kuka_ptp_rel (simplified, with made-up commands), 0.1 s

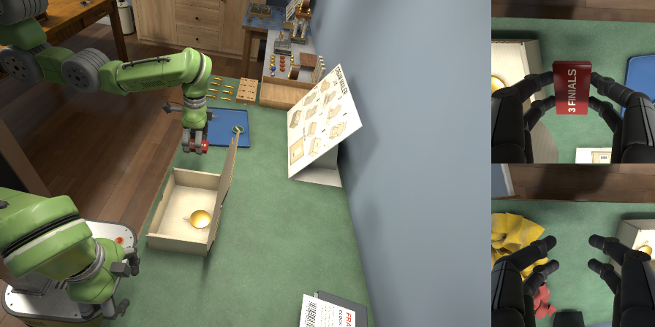R joints 21 -23 96 41 71 -149 -47, 472 -305 954, 7 15 -99, -2 99 14, 40, tips 19 -28 147, 18 28 147, -18 28 147, -18 -28 147. L joints -8 -8 88 30 54 -141 -30, 529 140 938, 1 1 -100, 3 100 1, 40, tips 18 26 146, 18 -30 146, -18 -29 146, -18 27 146. Torso joints 693. Base. Camera 661 -483 1495, 4 71 -70, 99 7 12

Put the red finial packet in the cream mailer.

R: PTP_REL {A1 0.00, A2 0.07, A3 0.02, A4 -0.08, A5 0.05, A6 -0.06, A7 0.06}
R: GRIP(40.4)
L: PTP_REL {A1 -3.31, A2 1.16, A3 -1.04, A4 -0.33, A5 -0.29, A6 0.35, A7 3.33}
L: GRIP(25.1)
